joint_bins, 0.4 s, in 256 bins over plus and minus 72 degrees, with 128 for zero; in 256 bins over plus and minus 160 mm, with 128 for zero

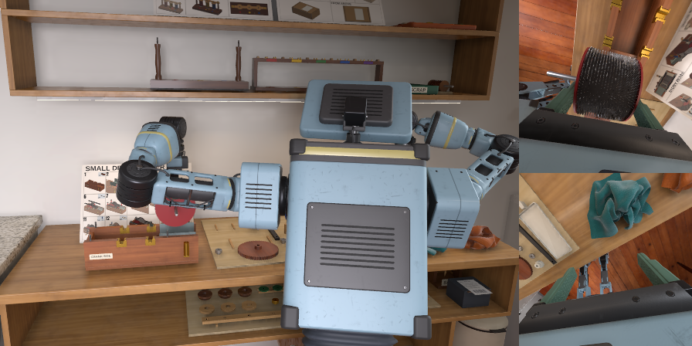R joints 139 49 -84 119 -63 103 -106, 380 -204 281, 0 0 -100, 0 -100 0, 110. L joints 100 118 -52 120 110 -108 -64, 221 545 252, 0 -1 -100, 95 31 -1, 90. Torso joints 430. Base. Camera -1116 145 654, 97 9 -24, 10 -99 2

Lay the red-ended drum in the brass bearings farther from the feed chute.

128 128 128 128 128 128 128 255 97 133 134 87 125 141 86 185 128 128 128 128
